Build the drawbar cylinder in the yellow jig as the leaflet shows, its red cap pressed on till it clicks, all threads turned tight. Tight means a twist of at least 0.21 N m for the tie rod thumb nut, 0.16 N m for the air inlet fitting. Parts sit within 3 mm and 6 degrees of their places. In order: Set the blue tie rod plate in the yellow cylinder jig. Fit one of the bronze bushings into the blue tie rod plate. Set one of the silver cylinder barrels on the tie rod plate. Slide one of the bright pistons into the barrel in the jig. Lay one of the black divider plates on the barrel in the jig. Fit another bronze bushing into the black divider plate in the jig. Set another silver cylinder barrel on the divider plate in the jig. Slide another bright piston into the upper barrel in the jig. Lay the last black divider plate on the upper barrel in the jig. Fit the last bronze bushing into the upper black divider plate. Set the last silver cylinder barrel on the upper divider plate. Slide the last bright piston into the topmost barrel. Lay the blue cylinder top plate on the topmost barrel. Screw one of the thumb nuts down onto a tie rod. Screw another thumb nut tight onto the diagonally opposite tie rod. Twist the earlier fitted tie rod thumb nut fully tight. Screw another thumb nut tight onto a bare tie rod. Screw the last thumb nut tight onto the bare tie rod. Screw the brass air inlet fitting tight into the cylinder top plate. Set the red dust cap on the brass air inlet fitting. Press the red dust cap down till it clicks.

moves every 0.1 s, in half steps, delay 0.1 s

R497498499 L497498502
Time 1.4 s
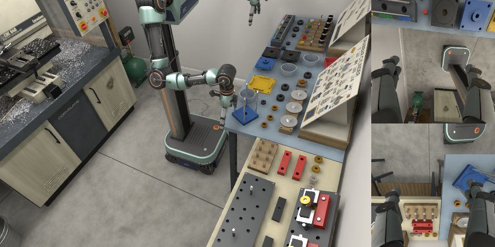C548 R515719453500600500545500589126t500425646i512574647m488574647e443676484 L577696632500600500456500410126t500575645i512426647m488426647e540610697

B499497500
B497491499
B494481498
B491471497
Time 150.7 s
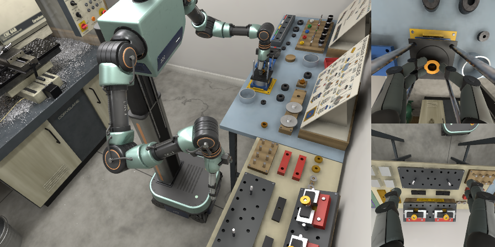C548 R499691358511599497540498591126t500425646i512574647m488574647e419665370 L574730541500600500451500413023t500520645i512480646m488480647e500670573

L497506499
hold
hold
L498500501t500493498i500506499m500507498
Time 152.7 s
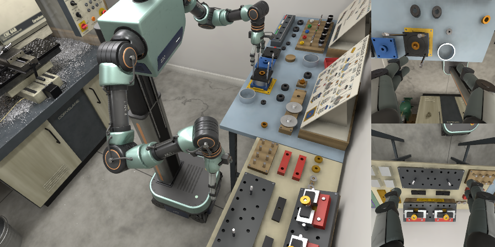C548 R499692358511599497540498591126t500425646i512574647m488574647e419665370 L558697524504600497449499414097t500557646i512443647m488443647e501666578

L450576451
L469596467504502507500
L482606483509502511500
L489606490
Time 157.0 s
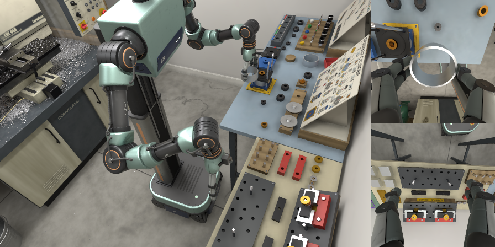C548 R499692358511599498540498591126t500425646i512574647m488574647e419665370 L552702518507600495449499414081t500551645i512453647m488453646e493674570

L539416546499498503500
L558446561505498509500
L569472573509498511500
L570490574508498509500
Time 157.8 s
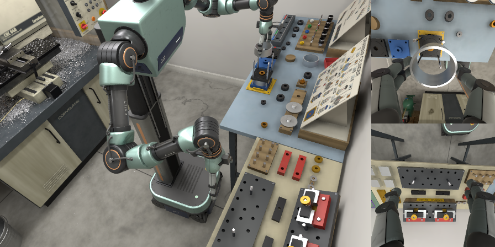C548 R499691358511599497540498591126t500425646i512574647m488574647e419665369 L573692541500600500450500413081t500551645i512453647m488453646e511651588

L499512503
hold
hold
hold
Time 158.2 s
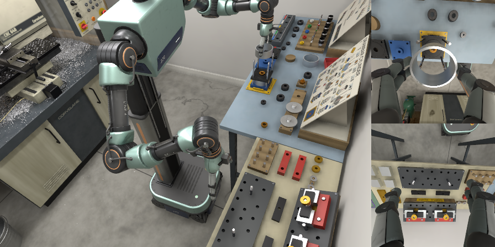C548 R499691358511599497540498591126t500425646i512574647m488574647e419665370 L574694542500600500450500413081t500551645i512453647m488453646e510652588

L498514501
L498534501
L497560499
L498582501
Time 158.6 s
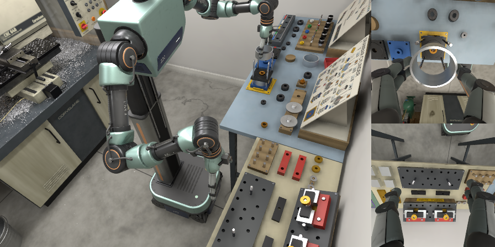C548 R499691358511599497540498591126t500425646i512574647m488574647e419665370 L574702542500600500450500413081t500551645i512453647m488453646e508656585

L498592501
L498590501
L496568500
L496544500
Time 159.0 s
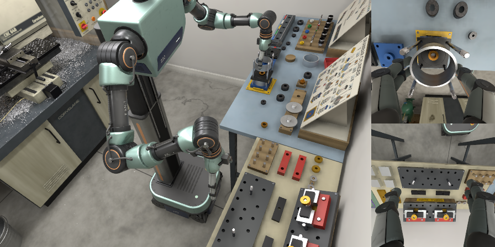C548 R499691358511599497540498591126t500425646i512574647m488574647e419665370 L574720542500600500450500413081t500551645i512453647m488453646e503666578

L498520501
hold
hold
hold
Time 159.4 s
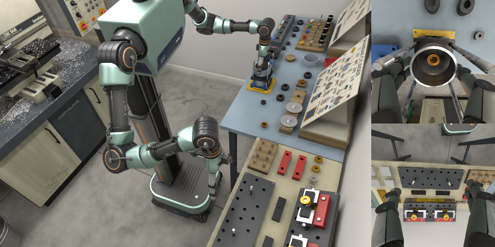C548 R499691358511599497540498591126t500425646i512574647m488574647e419665370 L574723542500600500450500413081t500551645i512453647m488453646e502667576

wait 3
L498508501
L500518500
L499520498
L498514501
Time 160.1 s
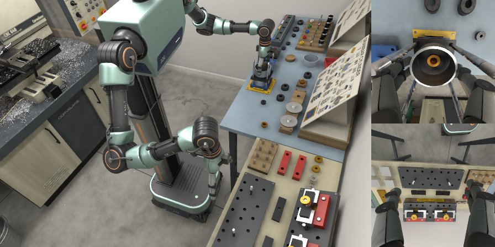C548 R499691358511599497540498591126t500425646i512574647m488574647e419665370 L574726542500600500450500413081t500551645i512453647m488453646e501668575

hold
L497500499
hold
hold
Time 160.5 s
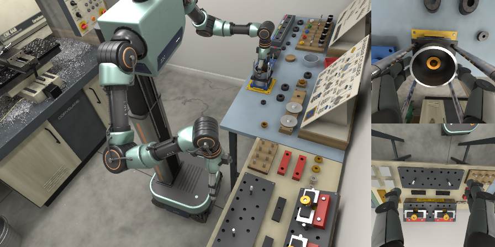C548 R499691358511599497540498591126t500425646i512574647m488574647e419665370 L574728542500600500450500413081t500551645i512453647m488453646e501669574

L498500501t500487500i500510500m500509500
Lt500495500i500503500m500503500
Lt500501500i500499500m500499500
L498496501t500502500i500498500m500498500
L498486501t500503500i500497500m500497500
L498474501t500504500i500496500m500496500
L498468501t500504500i500495500m500494500
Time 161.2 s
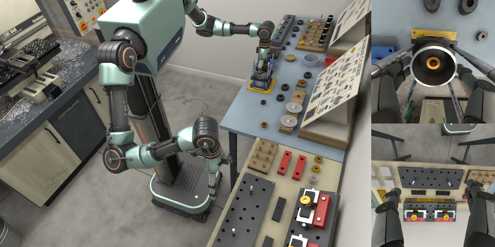C548 R499692358511599497540498591126t500425646i512574647m488574647e419665370 L574726541500600500450500413087t500554645i512450647m488450646e502668575

L498470501t500502500m500496500
L498478501
Lt500499500
hold
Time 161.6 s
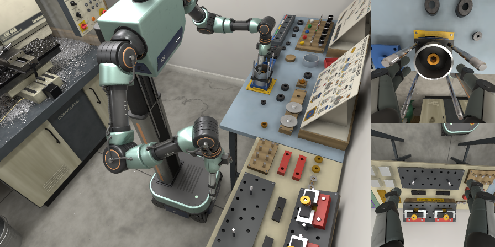C548 R499691358511599497540498591126t500425646i512574647m488574647e419665370 L574721542501600500450500413093t500556645i512446647m488446647e503666577

hold
L498482501t500495500i500504500m500504500
L498460501t500487500i500512500m500512500
L498430501i500512500m500512500
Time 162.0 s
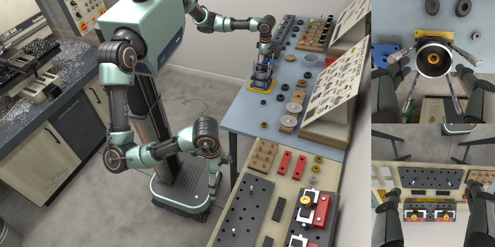C548 R499691358511599497540498591126t500425646i512574647m488574647e419665370 L574716542501600500450500413077t500548645i512453647m488453647e504664579

L497410499i500512500m500512500
L500404488t500496500i500512500m500512500
L502414476t500496500i500512500m500512500
L508440451498498497500t500495500i500512500m500512500
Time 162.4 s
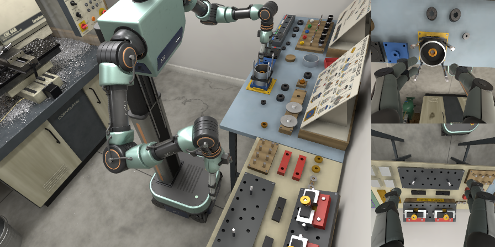C548 R498691358511599497540498591126t500425646i512574647m488574647e419665370 L575699539501600500450500413059t500542645i512465647m488465647e510658582

L510474427496498493500t500489500i500506500m500506500
L512504411494498490500t500488500i500505500m500505500
L513522401493500488500t500489500i500504500m500504500
L514532398494500490500t500498499i500505499m500505499
